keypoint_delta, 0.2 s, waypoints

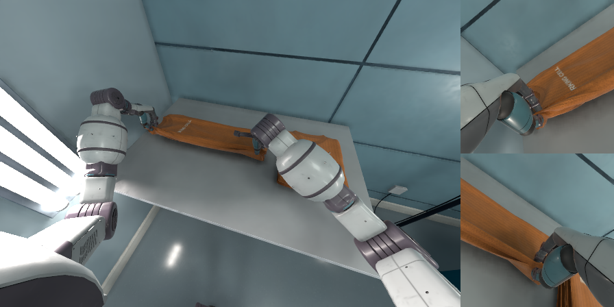R 129 548 501, 0 100 0, 29 0 96, 1, tips 23 51 151, 30 73 154, 6 71 153. L -422 547 672, 0 100 1, -29 1 -96, 2, tips 24 -50 151, 30 -73 154, 6 -72 153. Base. Head 17 49. Camera 623, 0 75 66, 100 0 0

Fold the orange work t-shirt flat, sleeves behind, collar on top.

R494513482503500505500500497t501513496i499489496m500496498 L495513484501500501498501492t500486495i500510496m500504498 B500500500 E499500
